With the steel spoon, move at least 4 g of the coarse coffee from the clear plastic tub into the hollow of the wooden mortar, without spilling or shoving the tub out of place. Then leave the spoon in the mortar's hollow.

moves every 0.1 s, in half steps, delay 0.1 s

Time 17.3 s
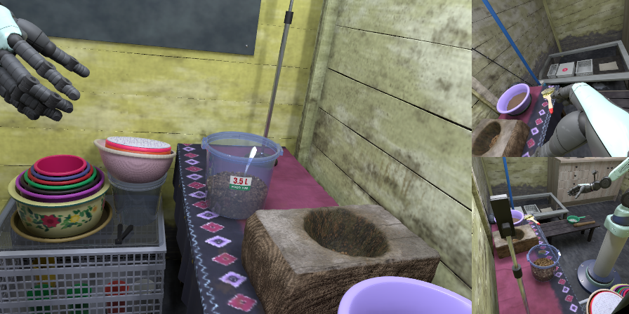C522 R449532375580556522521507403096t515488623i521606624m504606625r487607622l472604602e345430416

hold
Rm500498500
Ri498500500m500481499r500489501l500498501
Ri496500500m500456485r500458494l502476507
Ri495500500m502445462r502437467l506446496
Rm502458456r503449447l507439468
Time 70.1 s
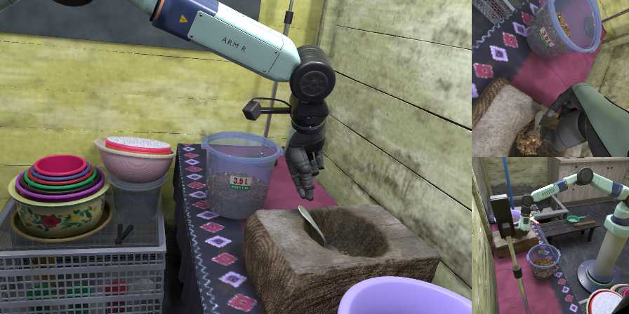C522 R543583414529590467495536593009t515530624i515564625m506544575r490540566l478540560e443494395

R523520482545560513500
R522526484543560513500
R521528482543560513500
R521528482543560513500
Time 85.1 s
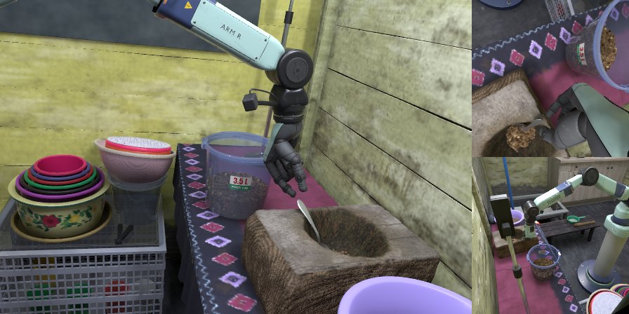C522 R539584422552571452459570559008t515531625i516563626m506543574r490541566l478539559e442490410

R501508494
R504514489
R508516488
R510518488
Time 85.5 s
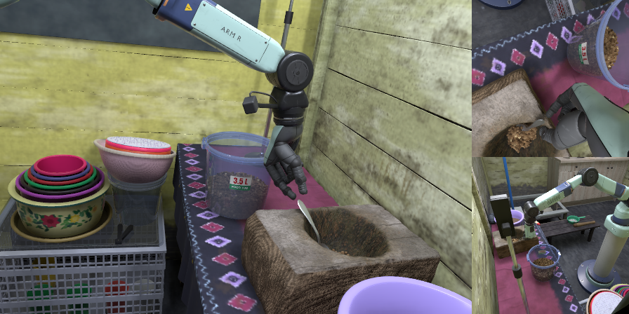C522 R539586421552571452459570559008t515531625i516563626m506543574r490541566l478539559e442491410

R510516488
R510514490
R509512490
hold
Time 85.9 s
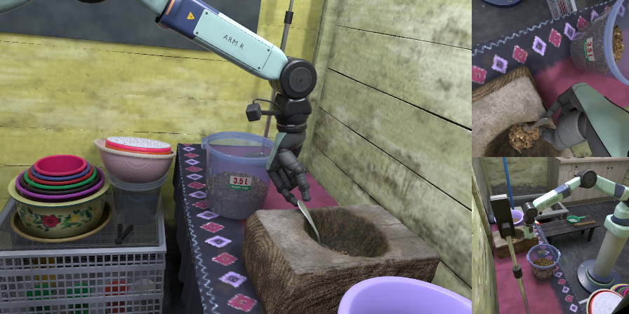C522 R541588419552571452459570559008t515531625i516563626m506543574r490541566l478539559e444494409

hold
R502500500
hold
Ri499501500
hold
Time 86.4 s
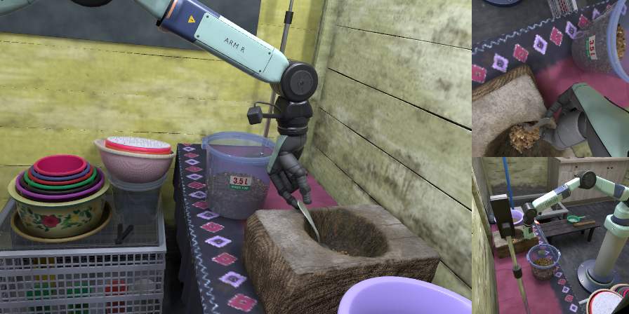C522 R541589418552571452459570559007t515531625i516562626m506543574r490541566l478539559e444495409

hold
hold
hold
hold
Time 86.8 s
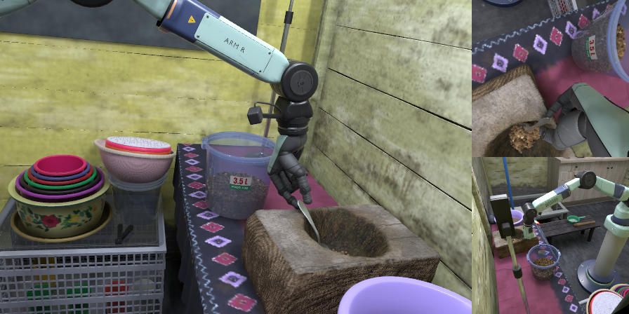C522 R541589418552571452459570559008t515530625i515563626m507543574r490541566l478539559e444495409

hold
hold
hold
Ri500502500
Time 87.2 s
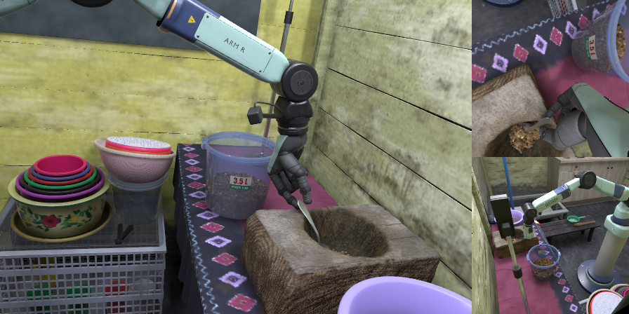C522 R541589418552571452459570559008t515530625i515563626m507543574r490541566l478539559e444495409

hold
hold
hold
hold
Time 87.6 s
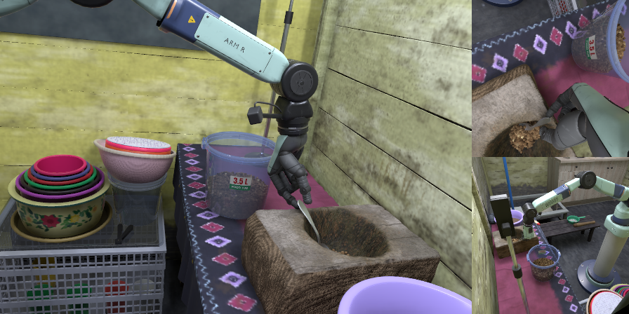C522 R542589418552571452459570559008t515530625i515563625m507543574r490541566l478539559e444495409

hold
Ri499501500
hold
hold
hold
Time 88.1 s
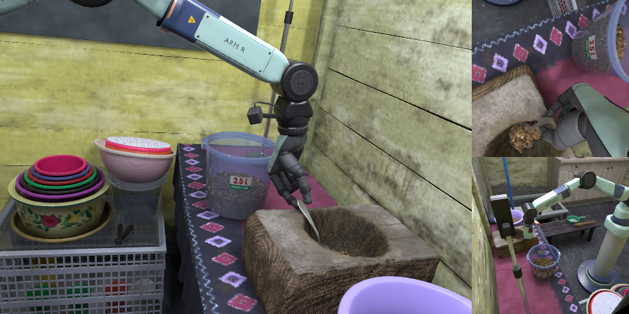C522 R542589418552571452459570559008t515530625i515563625m507543574r490541566l478539559e444495409

hold
hold
hold
hold
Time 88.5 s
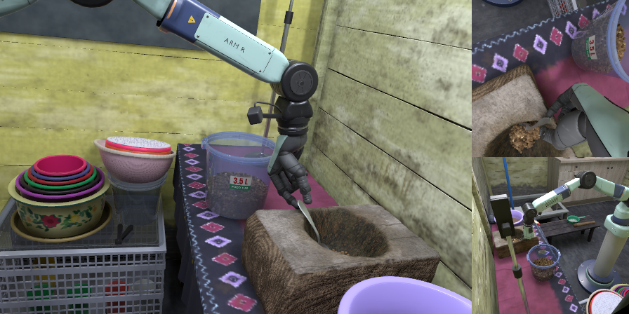C522 R542589418552571452459570559008t515530625i515563625m507543574r490541566l478539559e444495409

hold
hold
hold
hold
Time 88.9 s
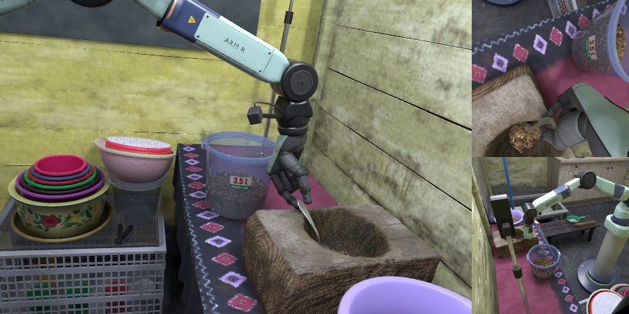C522 R542589418552571452459570559008t515530625i515563625m507543574r490541566l478539559e444495409

hold
hold
hold
hold
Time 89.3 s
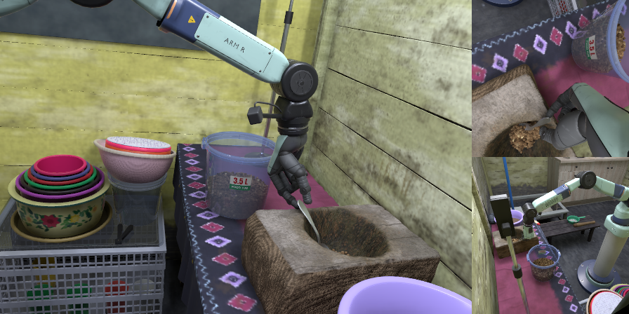C522 R542589418552571452459570559008t515530625i515563625m507543574r490541566l478539559e444495409

hold
hold
hold
Rt500506500i500496501
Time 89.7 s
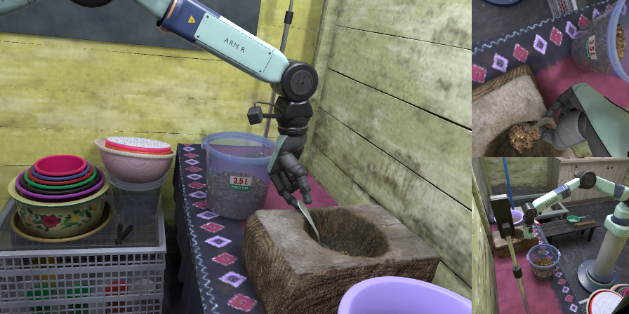C522 R542589418552571452459570559008t515530625i515563625m507543574r490541566l478539559e444495409

hold
Rt500506500i501494500
Rt500506499i501492499
Rt500505500i501493500
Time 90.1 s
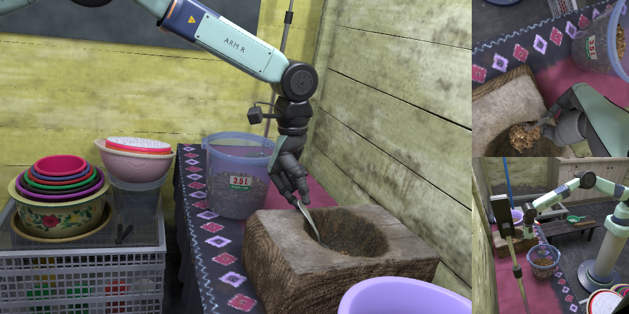C522 R541589418552571452459570559000t515536625i516559626m507543574r490541566l478539559e444495409

Rt500505500i501494500
Rt500504500
Rt501509496i502489495m500500499r500500499
Rt502521490i504478489m500500497r500500497l501500497
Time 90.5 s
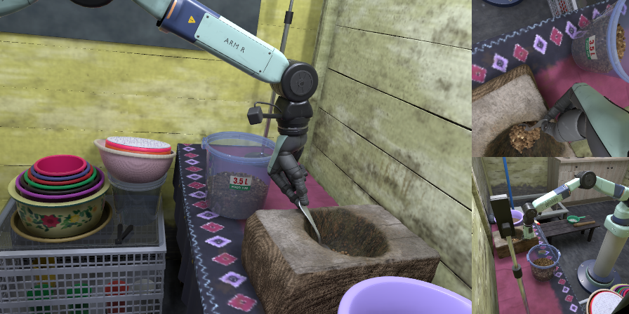C522 R541589418552571452459570559000t515540625i517553626m506543574r490541566l478539559e444495409

Rt504532483i506470482
Ri506472483m500500497r500500497
Ri506471484m500500497r500500497l501501498
Rm500500497l501501498
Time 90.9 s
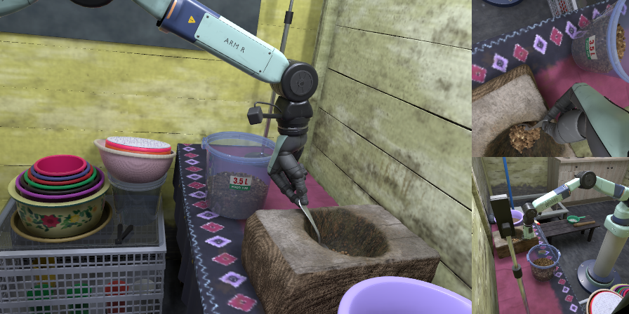C522 R542589418552571452459570559000t515541624i517551625m506543571r490540563l479539557e444495409

Rm500500497r500500497l500500498
Ri506470483m500500497r500500497l500500498
hold
Rt505531484m500500497r500501497l500501498
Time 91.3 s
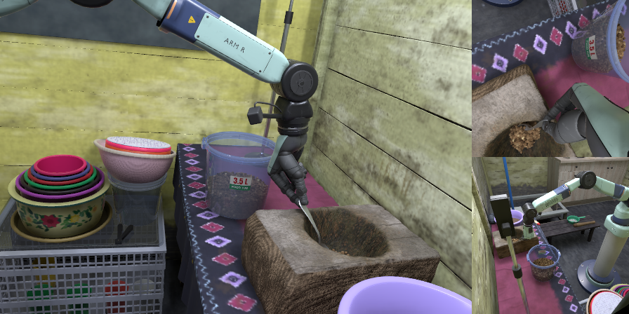C522 R542589418552571452459570559000t515541624i517551625m507543567r491540559l479540554e444495409

hold
hold
Rm500501498r499501499l500501499
hold
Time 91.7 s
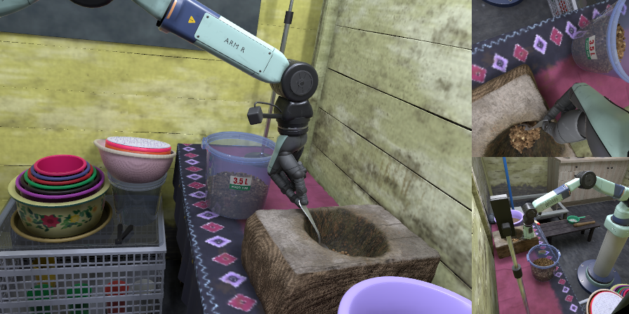C522 R542589418552571452459570559000t515541624i517551625m507543564r491541557l479541552e444495409

hold
hold
hold
hold
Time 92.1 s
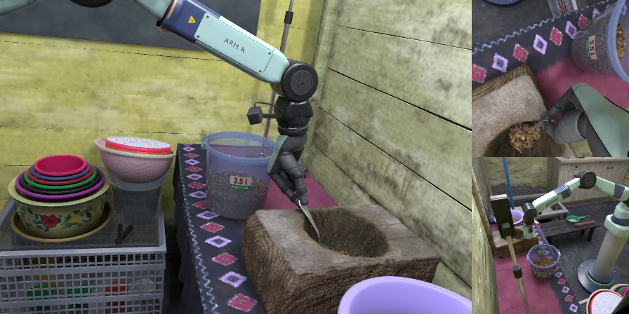C522 R542589418552571452459570559000t515541624i517551625m507544563r490542556l478542551e444495409

hold
hold
hold
hold
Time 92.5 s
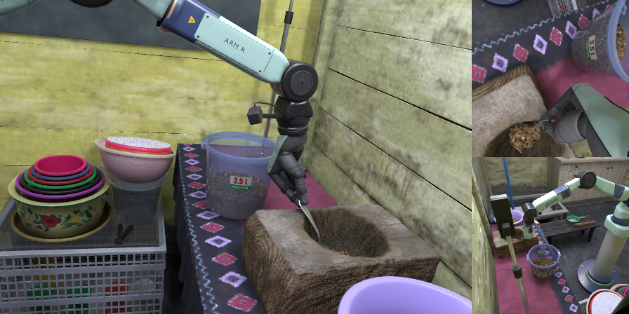C522 R542589418552571452459570559000t515541624i517551625m507544563r490542556l478542551e444495409

Rt506531484m500501500r500501499
hold
hold
hold
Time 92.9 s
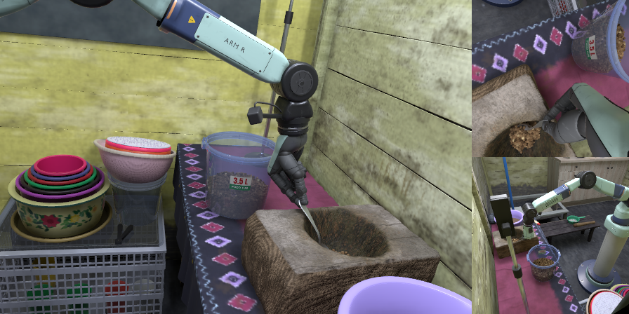C522 R542589418552571452459570559000t515541624i517551625m507545563r490543556l478542551e444495409

hold
hold
hold
hold
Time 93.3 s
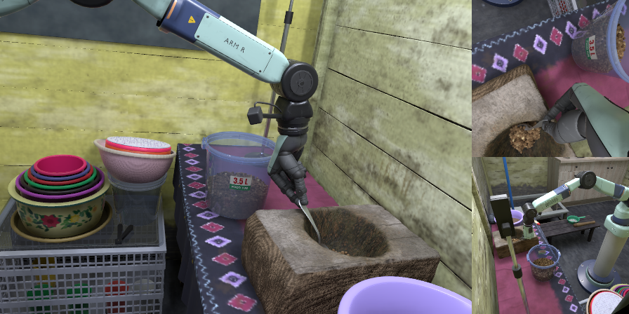C522 R542589418552571452459570559000t515541624i517551625m507545563r490543556l478542551e444495409

hold
hold
hold
hold
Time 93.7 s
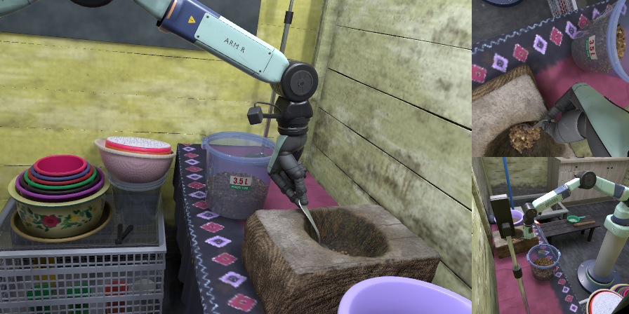C522 R542589418552571452459570559000t515541624i517551625m507545563r490543556l478542551e444495409

hold
hold
Rt507531484
hold
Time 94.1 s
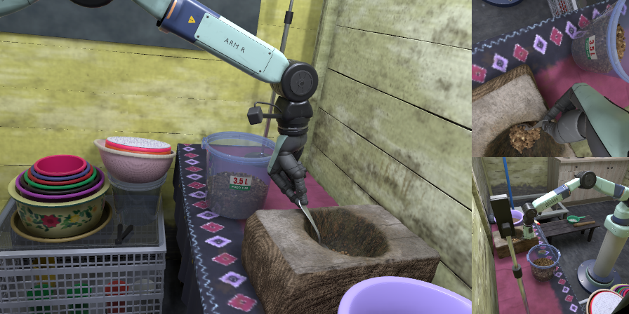C522 R542589418552571452459570559000t515541624i517551625m507545563r490543556l478542551e444495409

hold
hold
hold
hold
